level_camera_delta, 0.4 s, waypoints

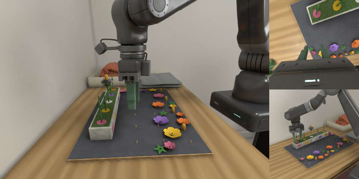R -7 163 372, 0 100 0, 19 0 98, 43. Camera 309, -1 33 95, 100 3 0

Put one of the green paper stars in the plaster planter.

R568586464500445499500
